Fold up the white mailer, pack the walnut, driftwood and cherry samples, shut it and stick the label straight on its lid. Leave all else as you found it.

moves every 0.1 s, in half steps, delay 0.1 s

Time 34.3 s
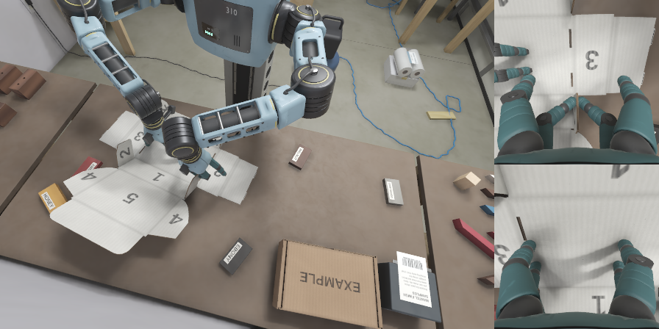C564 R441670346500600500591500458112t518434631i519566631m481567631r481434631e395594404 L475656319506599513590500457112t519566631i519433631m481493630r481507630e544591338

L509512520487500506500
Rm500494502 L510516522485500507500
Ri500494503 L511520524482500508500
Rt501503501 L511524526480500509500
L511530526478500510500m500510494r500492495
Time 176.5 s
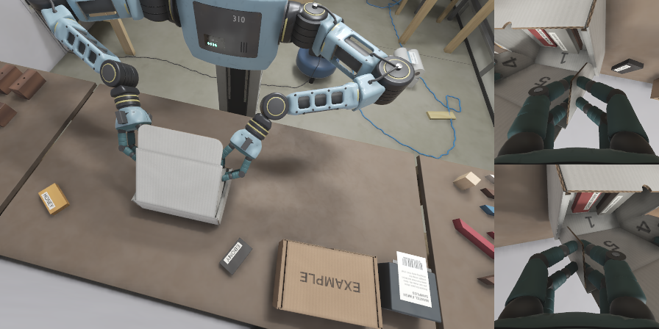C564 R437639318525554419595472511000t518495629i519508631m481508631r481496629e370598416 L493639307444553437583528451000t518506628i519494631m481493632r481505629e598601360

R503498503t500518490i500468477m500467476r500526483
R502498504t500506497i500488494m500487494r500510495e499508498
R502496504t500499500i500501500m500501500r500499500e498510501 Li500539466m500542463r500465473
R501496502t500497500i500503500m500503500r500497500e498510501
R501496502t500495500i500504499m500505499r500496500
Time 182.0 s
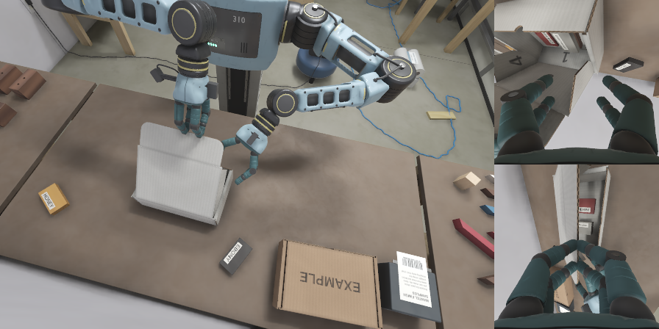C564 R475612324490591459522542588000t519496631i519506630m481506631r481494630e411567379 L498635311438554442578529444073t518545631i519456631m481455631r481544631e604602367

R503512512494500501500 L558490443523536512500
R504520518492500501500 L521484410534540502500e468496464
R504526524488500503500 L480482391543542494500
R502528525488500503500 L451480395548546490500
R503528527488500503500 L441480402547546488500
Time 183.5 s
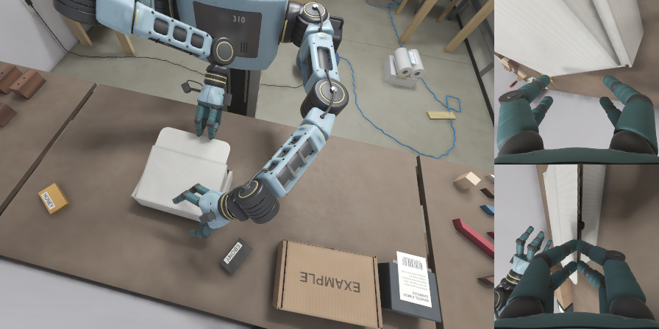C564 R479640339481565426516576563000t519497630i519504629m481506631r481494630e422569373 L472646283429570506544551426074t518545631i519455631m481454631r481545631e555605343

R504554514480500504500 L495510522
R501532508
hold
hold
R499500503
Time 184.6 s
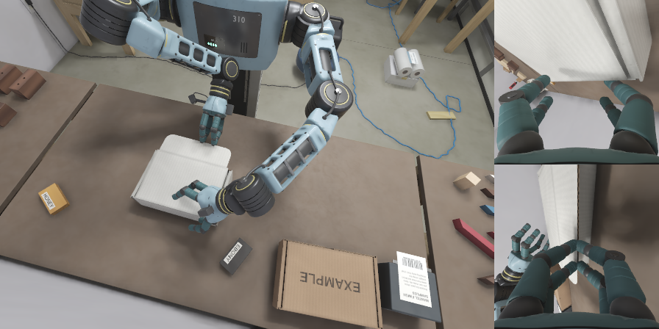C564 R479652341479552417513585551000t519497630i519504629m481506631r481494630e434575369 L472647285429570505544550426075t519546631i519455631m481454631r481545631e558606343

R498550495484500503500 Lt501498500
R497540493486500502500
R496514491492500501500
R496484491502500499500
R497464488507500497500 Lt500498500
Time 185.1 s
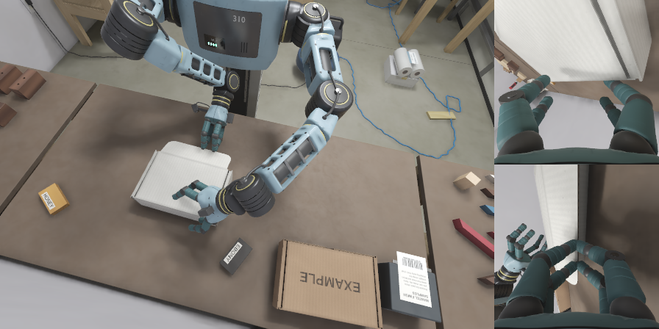C564 R479658340478545414511589544000t519497630i519504629m481506631r481494630e440580368 L472647285429570505544550426076t519547631i519455631m481454631r481545631e558606343

R495456485510500498500
R495454478509500496500
R493456475509500496500 Lt501494500
R492460468507500497500
R492468462505500498500 Lt502490501
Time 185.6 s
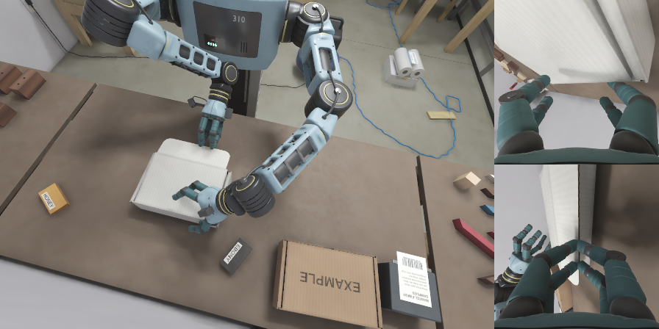C564 R478649337479553418513585551000t519498630i519505629m481507631r481495629e431573370 L472647285429570505544549425081t517552630i519455631m481454631r481545631e557606343

R489476457505500498500e469480514 Lt502488501
R490484454505500498500 Lt502486501
R489492455505500498500 Lt502486501
R488500459505500498500 Lt502487501
R489508461t499505498i500492497m500489496r500506498 Lt502488501
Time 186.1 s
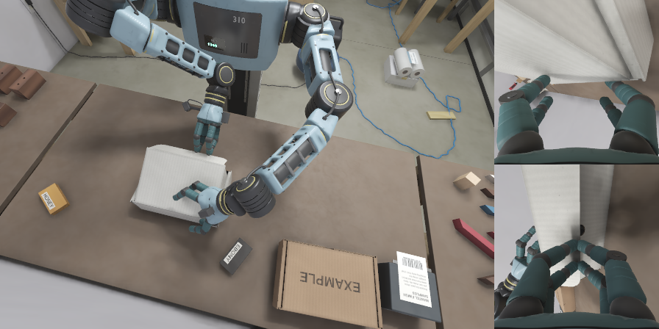C564 R476647329479557420514582555000t519496631i519507630m481507631r481495629e426571372 L472647285429570505544550425074t519545631i519455631m481454631r481545631e558606343

R491514469t499506497i500491496m500487495r500507497
R494518481i500490496 Lt500492500
R498518495t500508496i500489495m500486494r500509496 Lt500494500
Ri500487494m500485493r500510495 Lt500496500
Rt500509496i500486494m500484492r500511495 Lt500497500
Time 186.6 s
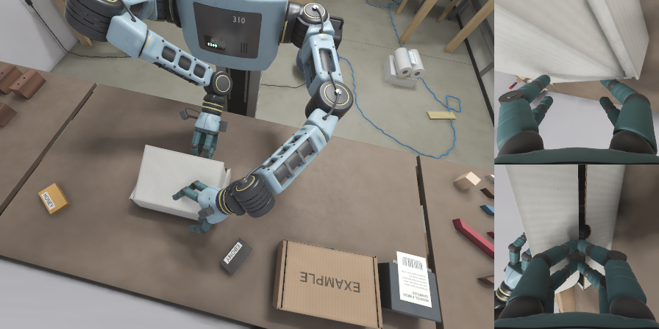C564 R475650325480557421514582555000t519496631i519507630m481506631r481495629e425573371 L472647285429570505544550426070t520541631i519455631m481454631r481545631e558606343

Rt500510495i500485493m500483491r500512494 Lt499498500
Rt500511494i500484492m500482490r500514493
Ri500483491m500481489r500515492 Lt499499500
Rt500513493i500482490m500480488r500516491 Lt500499500
Ri500481490m500479488r500517491 L497502503t500499500
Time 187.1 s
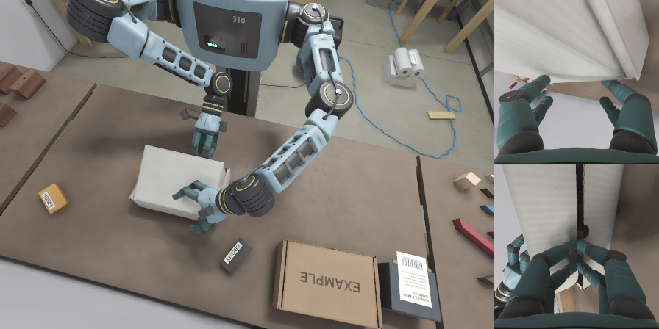C564 R475651325480557421514582556000t519496631i519507630m481506631r481495629e425573371 L472647285429570505544551426072t518543631i519455631m481454631r481545631e558606343

Rt499514492i500480489m500478487r500518490 L499512503t501500500
Rt499515492i500479488m500477486r500519489 L499520503
Rt500515491i500478487m500476485r500520488 L499526503t500501500
R501500502t500516491i500477486m500475484r500521487 L500526504
R500500504t500517490i500476485m500474483r500522486 L498524505t500502500
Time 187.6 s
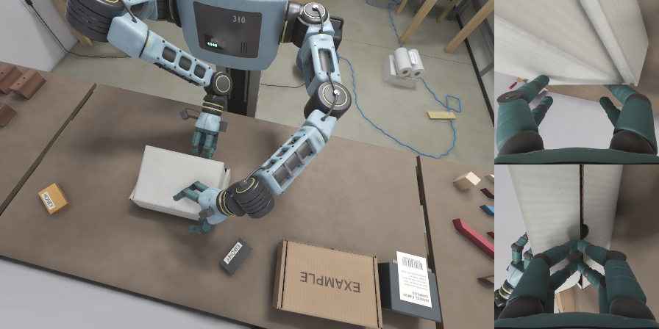C564 R475651325480557421514582556000t519496630i519506630m481506631r481496629e425573371 L472650285429570506544551426075t518543631i519452631m481454631r481545631e557608343

R500498509i500475484m500472482r500523486 L497520503
R501496513t500518489i500474483m500471481r500524485 L497518503t501502500i500505501
R503496516t500519489i500473483m500471480r500525484 L497518503t501502500
R504494520t500519488i500472482m500470479r500526483 L497514503i500508501
R503496516t500520488i500471481m500469478r500527482 L497512503t500501500i500509502
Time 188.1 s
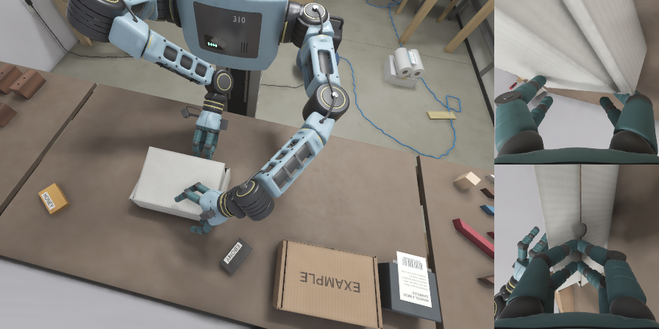C564 R476650328480557421514582555000t519496630i519506630m481505631r481496629e426573371 L472652285428570507544552427080t519546631i519449630m481454631r481545631e557609343

Rt499521487i500470480m500468477r500528481 Li500510502
Rt499521487i500469479m500467476r500529480 Li500511502
Rt500522486i500468478m500466475r500530479 Lt500499500i500508501m500502500r500498500
Rt500516490i500476485m500474483r500522486 Lt500495500i500511501m500507500r500493500
Rt500510495i500485492m500483490r500513493 Lt500491500i500516501m500513500r500487500
Rt500503498i500495497m500493496r500503498 Lt500493500i500514501m500510500r500490500
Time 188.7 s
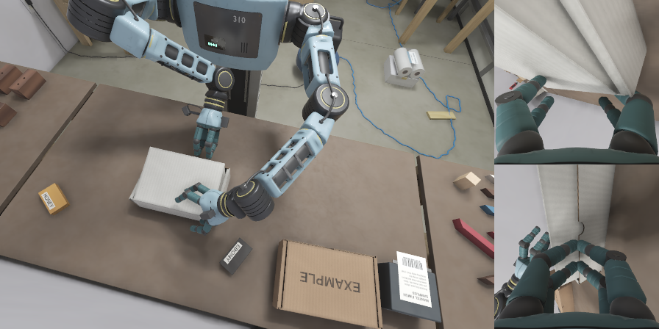C564 R476650329480557421514582556000t519496630i519506630m481505631r481495629e426573371 L472652285429570507544552426079t519544631i519449630m481460631r481540631e557609343

Rt500500499i500500499m500498498r500498500 Li500513501m500505500r500495500
R496498502t500500499i500500499 Lt500496500i500511501m500499500r500501500
Lt500497500i500510501m500496500r500504500
Lt500498500i500509501m500495500r500505500
Lt500499500i500508501m500495500r500505500
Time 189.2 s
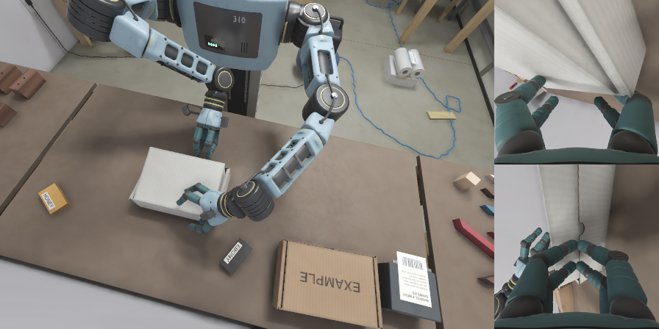C564 R476650329480557421514582556000t519494630i519508630m481506630r481492630e426573371 L472653285429570507544552426079t518543631i519449630m481461631r481539631e557609343

Li500507501
Rr500502499 Lt500499500m500497500r500503500
hold
R497492503504500498500i500498499 Li500506501
R492466512517500494500e469474518 Lt500499500m500499500
R485440515533500492500t500502499m500497499 Lm500499500r500501500
R476428504549500487500t500499501i500501502m500500501r500500501 L496502502
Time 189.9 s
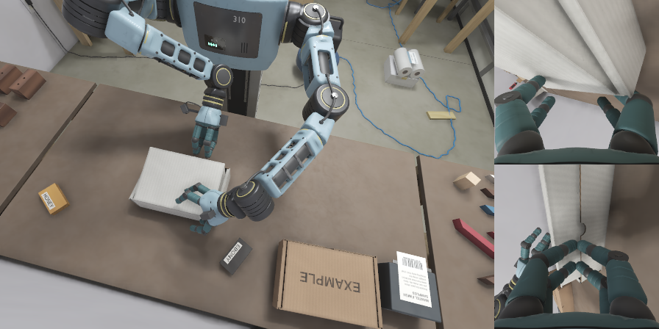C564 R475645330481564426516577562000t519494630i519508629m481506630r481492630e421569373 L472653285429570507544552427079t518544631i519448630m481458631r481542631e557609343

R465434485563500483500 L498496501
R455450459571500482500t500500501i500500501 L503486497
R454468446568500481500i500497500r500502500 L510476493
R466496454548498485500t500501500i500496500 L526462489t500501501m500498500r500502500
R483520472526498490500i500500499r500499500 L540452487t500502500m500497499r500504499
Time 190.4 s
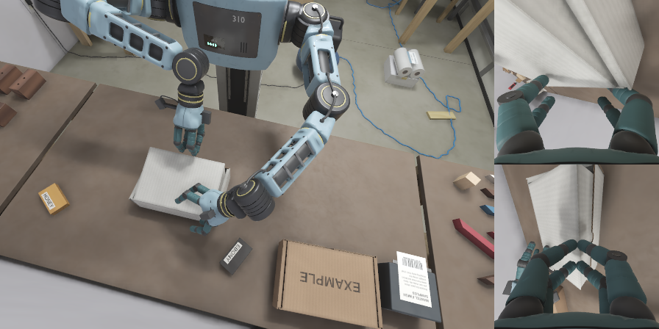C564 R467637323490592463523538589000t519494631i519508631m481507631r481492631e406571379 L473649284429570506544551426074t518543631i519454631m481457631r481542631e558607343

R494536487t500512494i500483491m500482490r500516491 L548444485m500497500r500503500
R497542493t500522486i500469478m500468477r500530479 L551442486
R498544495t500522485i500468477m500468476r500532477 L549446487m500499500r500501500
R498544495t500516490i500477485m500477484r500523485 L543452488
R498540496t500509495i500487492m500486491r500513492 L529468491
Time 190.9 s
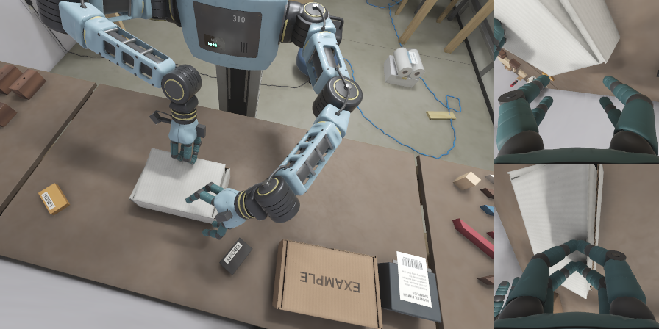C564 R466645321491594467523534591000t519496630i519505629m481504630r481494629e406575376 L484638280429570505544551426075t518545631i519454631m481454631r481545631e563602343

R498536501t500502499i500497498m500496498r500504498
R499532503t500499500i500501500m500500499r500499500
R500530504i500501500
R500520504
Rr500501499
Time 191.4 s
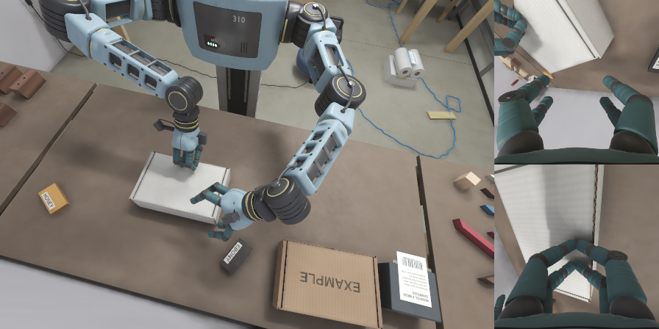C564 R466652321492594467523534591000t519493630i519506629m481505629r481491630e407578375 L485636280429570506544551426075t518545631i519454631m481454631r481545631e563601343

hold
hold
R499486503t500501499 Lt500492500i500507500m500507500r500493500
R499468503500502500500t500495500i500507501m500506501r500497500 L503500503t500487500i500512500m500512500r500488500
R494442501502508495500t500486501i500514502m500515502r500489501 L521500502494502496500t500488500i500512500m500512500r500488500
R488428499504516489500t500482501i500517502m500519502r500484501 L547500501485504491500t500488500i500512500m500512500r500488500
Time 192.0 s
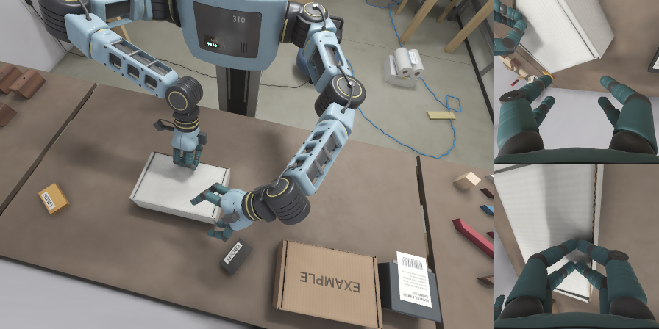C564 R466649321491594467524534591003t519491630i519510629m481507630r481490629e406577376 L486636279429570506544551426058t518536631i519461631m481462631r481538631e564601343

R479440498510526483500r500487501e481484517 L585500499473508484500t500488500i500512500m500512500r500488500
R472460495514536476500t500494500 L615502497465510476500t500488500i500512500m500512500r500488500
R466478493516542473500i500503500r500498500 L634504497459512472500t500489500i500512500m500512500r500488500
R464486492518546472500m500501500 L641506496458512470500t500495500i500511500m500511500r500492500
R463488495518546472500t500501500i500499500 L641506496458514469500t500496500i500506500m500506500r500494500
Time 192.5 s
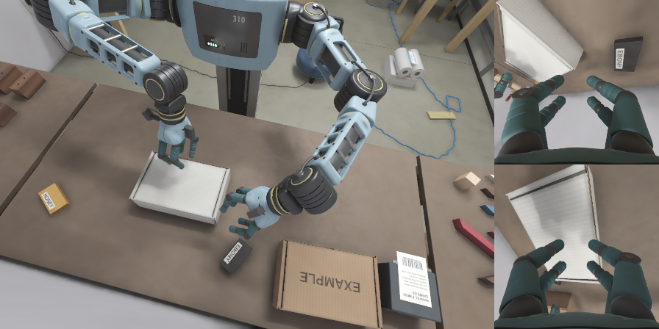C564 R461639320499597476548521585033t519475631i519525631m481524631r481476631e400576380 L507637278440580492545526415025t518519631i519478631m481478631r481522631e582599349

R463488495517546470500m500499500 L643504496458514469500i500503499m500503499r500496499
R463488495516546471500 L643504496458514469500t500492497i500511496m500511496r500488496
R463488495516546471500t500501500i500499500r500501501 L641506496458512470500t500497499i500506498m500505498r500495498
R463488495516546471500 L641506496457512471500t500494498i500511497m500510497r500490497
R462488493517546470500r500501500 L641506496457512471500t500503502i500496502m500496502r500504502
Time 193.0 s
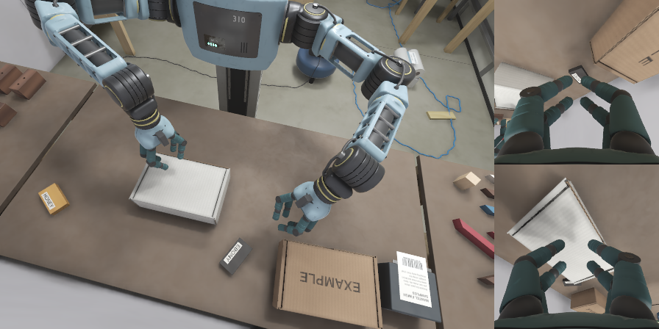C564 R453637318514598487577497564031t519476631i519524631m481524631r481476631e394580383 L538639276457585470538488408008t518513629i519489629m481488629r481512629e600598362

R462488493517546470500 L641506496458512469500
R462488493517546470500 L641506496458512469500
R463488495516544471500 L643506496458512469500
R461490496516544471500 L643508496457514471500
R461490496518546472500 L643508496457512471500
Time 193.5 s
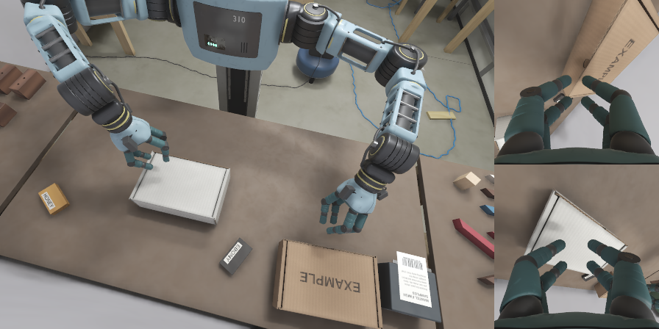C564 R446634316532594491590472533031t519477631i519523631m481524631r481477631e387583387 L570640274471580447523452415014t518515631i519485631m481485631r481515631e612600378

R461488496518546472500 L643508497456512469500
R463488497517546470500 L643506497456512469500
R463490497516546471500 L643506496456512469500
R462490497516546471500 L641508496457512471500
R463490497516542473500 L634508497459510472500
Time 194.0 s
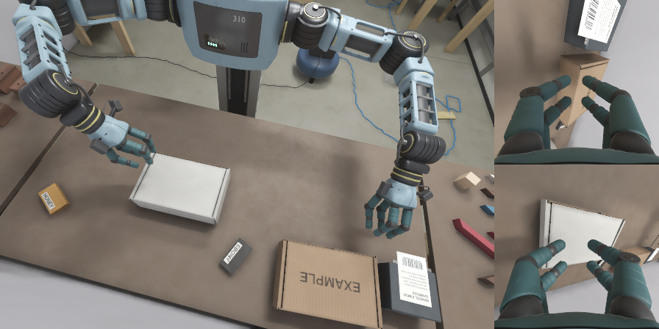C564 R439632315548587489587451497030t519477631i519523631m481524631r481477631e382587393 L601642273480564426502424435015t518515631i519484631m481485631r481516631e618600391

R475492498511530480500 L598504498471506478500
R487496499 L552500499
hold
hold
hold
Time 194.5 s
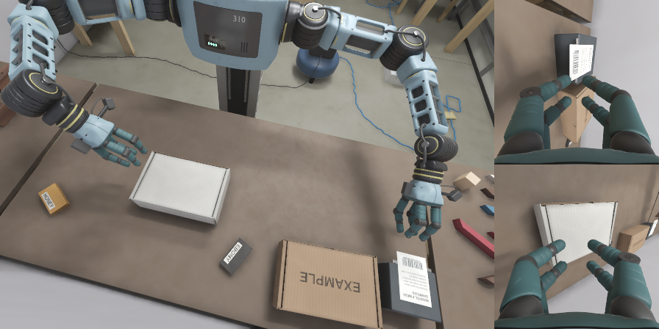C564 R435631314555582486579443480030t519477631i519523631m481524631r481477631e380588395 L616643272484553417490415448015t518515631i519484631m481485631r481516631e618600393

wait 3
L497496503
hold
L497496503
hold
hold
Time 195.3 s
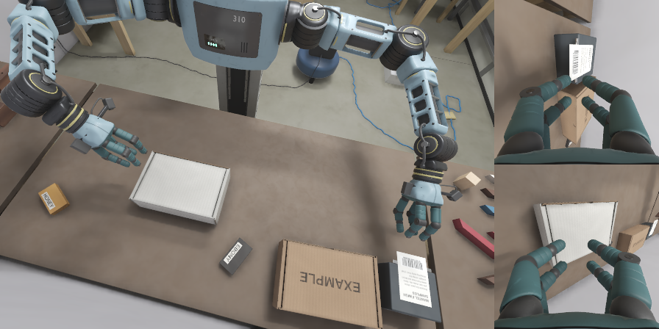C564 R435631314555582486579443480030t519477631i519523631m481524631r481477631e380588395 L616643272484553417490415448015t518515631i519484631m481485631r481516631e618600393

hold
L509518490500502500500
L519538474500504500500
L525552463500506500500
L525554458
L517540460497502499500
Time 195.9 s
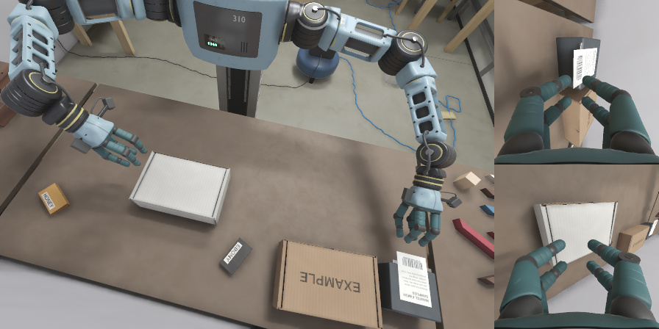C564 R435631314555582485579443480030t519477631i519523631m481524631r481477631e380588395 L619649267482554418489416447015t518515631i519484631m481485631r481516631e615603385

L506524460497502499500
L497510460
L494504461
L493500475
hold
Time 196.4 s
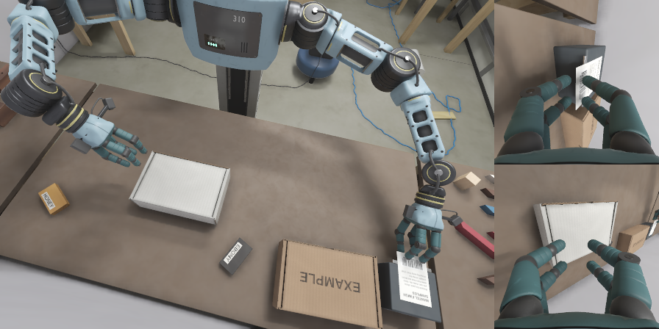C564 R435631314555582485579443480030t519477631i519523631m481524631r481477631e380588395 L620654258480553417488415448015t518515631i519484631m481485631r481516631e610607375

hold
hold
hold
L498498501
hold
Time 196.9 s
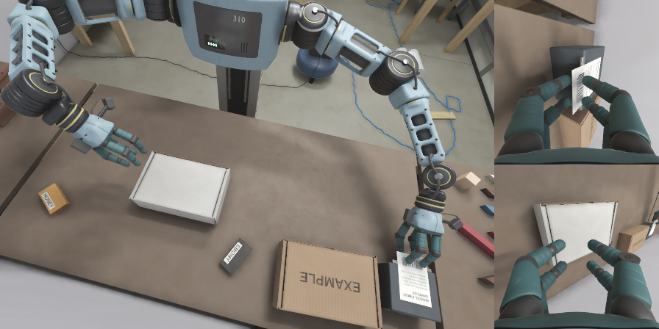C564 R435631314555582486579443480030t519477631i519523631m481524631r481477631e380588395 L620654257481553417488415448015t518515631i519484631m481485631r481516631e610607375

hold
Lt500494500i500505500m500505500r500495500
hold
Lt500494500i500505500m500505500r500495500
Lt500494500i500505500m500505500r500495500
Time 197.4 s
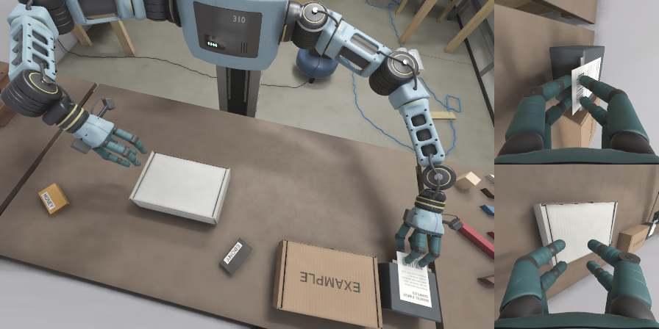C564 R435631314555582486579443480030t519477631i519523631m481524631r481477631e380588395 L620654257481553417488415448005t518510631i519489631m481489631r481511631e610607375

Lt500494500i500505500m500505500r500495500
Lt500500499i500505500m500505500r500495500
Lt500497499i500502500m500501500r500499500
Lt500494497i500506497m500506497r500495497
Lt500492498i500506497m500506497r500494497
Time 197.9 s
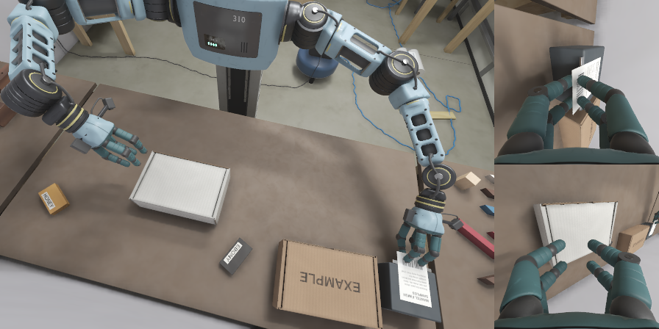C564 R435631314555582486579443480030t519477631i519523631m481524631r481477631e380588395 L620654257481553417488415449000t518508632i519492632m481492631r481509631e610607375

hold
hold
L500490509i500506497
L502480514
L502472519
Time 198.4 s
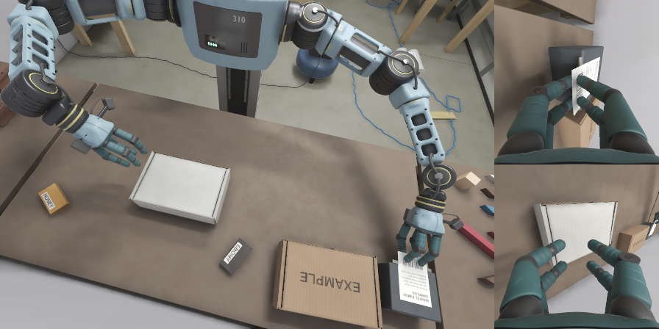C564 R435631314555582486579443480030t519477631i519523631m481524631r481477631e380588395 L620653257481553417488415449000t518507632i519492631m481493631r481508631e610606375

R498498505500500500500 L504462524
L504446529
L505434526i500504498
L503426523
L503422521
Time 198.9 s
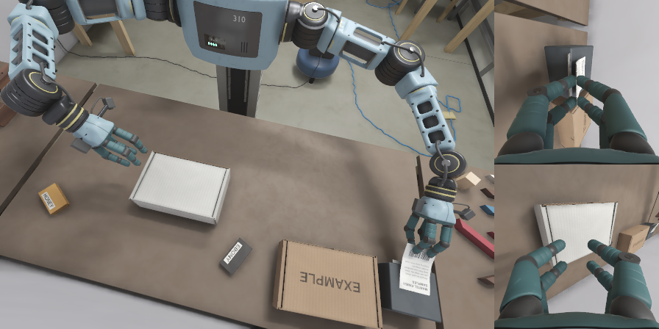C564 R435631314555582486580443480030t519477631i519523631m481524631r481477631e380588395 L621642262481553417488415449000t518506632i519493630m481494630r481507631e614602382

L502416519
L502416514
L501438508
L500468504500500500500
L498488501
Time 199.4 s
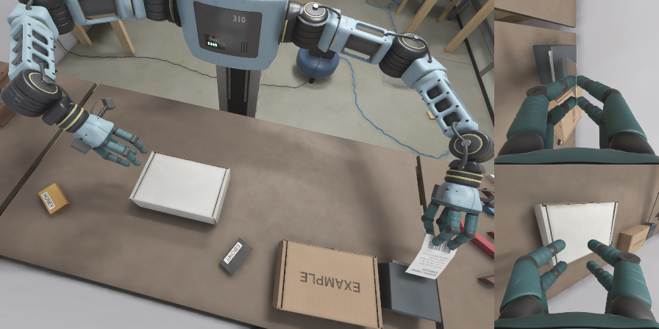C564 R435631314555582486580443480030t519477631i519523631m481524631r481477631e380588395 L622628264481553417488415448000t518505632i519493630m481494630r481507631e616600385

hold
hold
hold
L453496512
L408496524
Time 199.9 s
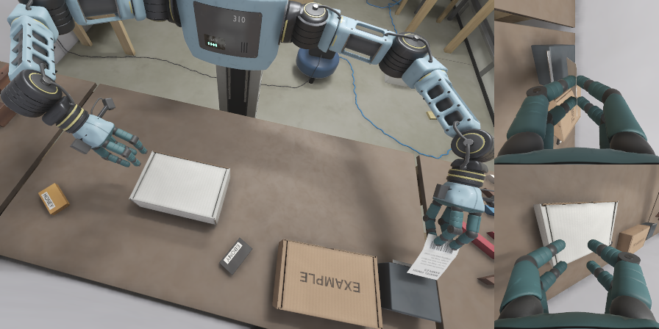C564 R435631314555582486580443480030t519477631i519523631m481524631r481477631e380588395 L620628264481553417488415448000t518505632i519493630m481494630r481507631e616599386

L374494532
L364494534498500501500
L363494532
L363494532
L363496532
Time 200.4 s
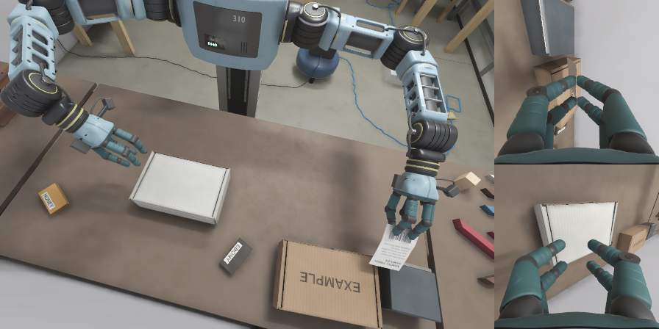C564 R435631314555582486580443480030t519477631i519523631m481524631r481477631e380588395 L592627271482553417488415449000t518505632i519493630m481494630r481507631e618599392

L364496534498502501500
R499498498499500498500 L364496534
R499500494 L364496534
R499502487498500496500 L365498536498500501500
R499502483499500494500 L366500538t500495497i500504499r500494498e482502449
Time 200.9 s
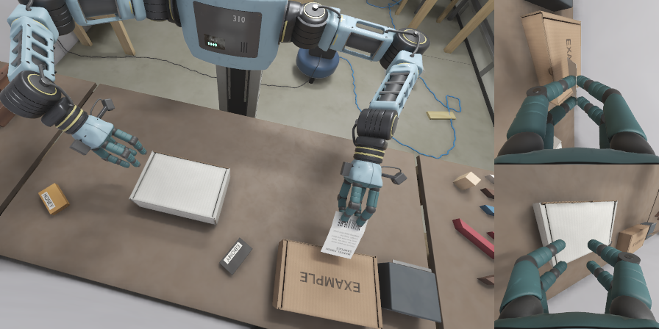C564 R435631313556581486579442480030t519477631i519523631m481524631r481477631e381589394 L563627277482552417488415450000t518505632i519493630m481494630r481507631e616600387

R498502477499498492500 L367500540497500503500e477500443
R499504474498498490500 L367500540e471500434
R498504470496498491500 L368502539e461502428
R499504468495498489500 L368502539498500501500
R499504468495498489500 L369502541
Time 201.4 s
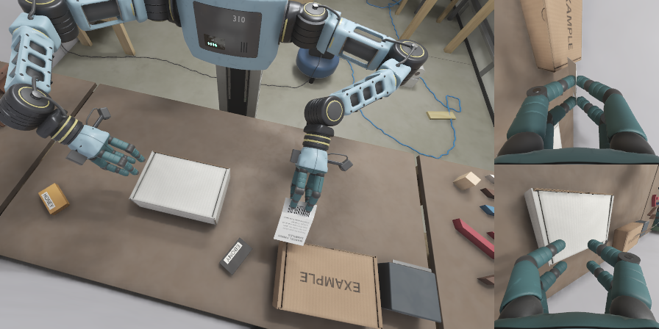C564 R435632307562577485575436482030t519477631i519523631m481524631r481477631e384591390 L535627285481551416489414451000t518505631i519492631m481494630r481507631e609600373

R499504468497500488500 L369502541496502500500
R498504470498500490500 L370504543
R499502474498500490500 L373506544e414508420
R499502478 L380508545496500502500e406506426
R500500485498500495500 L384508545
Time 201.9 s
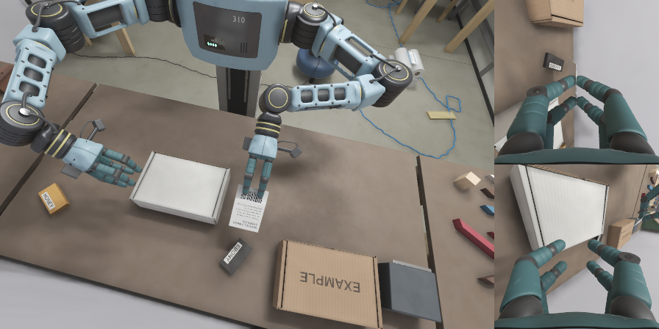C564 R434633300568572485570431484030t519477631i519523631m481524631r481477631e388594385 L507628294481549415489413453000t518505631i519492631m481494630r481507631e593602356

R500500489 L390510547496500502500
R502500495 L395512549496500502500
L399514549495500502500
L401514548e396510468
R501498502 L404516549495502502500e392484474
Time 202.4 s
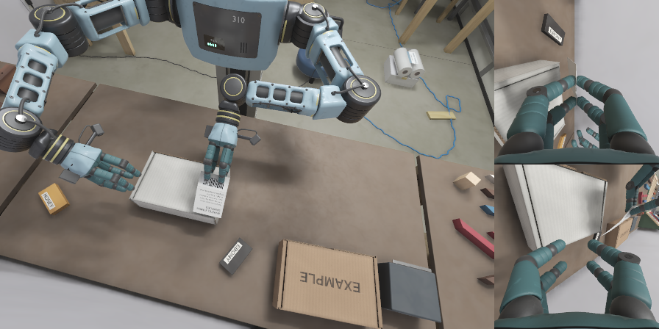C564 R434633298569571484569430484030t519477631i519523631m481524631r481477631e389595384 L484631303481546413490411455000t518505631i519492631m481494630r481507631e571605345

L404516549e388460480
Re505498496 L404516549494502501500e385444488
L409514547e387438498
L439508534e420458503
L471502517498500501500e456476504
